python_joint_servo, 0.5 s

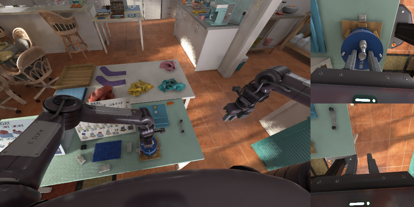R joints 87 90 -95 108 -81 -3 -70, 370 -453 320, 1 1 -100, -3 -100 -1, 24. L joints 74 8 -117 88 -60 -13 -102, 363 -4 133, -2 0 -100, -100 4 2, 29. Torso joints 928. Base. Camera 129 -14 852, 60 -9 -79, -15 -99 0
right.servo_j([1.511, 1.570, -1.658, 1.887, -1.420, -0.044, -1.227])
right.gripper.move(0.024)
left.servo_j([1.296, 0.134, -2.047, 1.529, -1.047, -0.231, -1.784])
left.gripper.move(0.029)
torso.move(0.928)
base.move(0.000, 0.000, 0.000)

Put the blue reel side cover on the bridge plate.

right.servo_j([1.486, 1.547, -1.671, 1.903, -1.385, -0.060, -1.191])
right.gripper.move(0.034)
left.servo_j([1.318, 0.143, -2.030, 1.562, -1.072, -0.225, -1.765])
left.gripper.move(0.031)
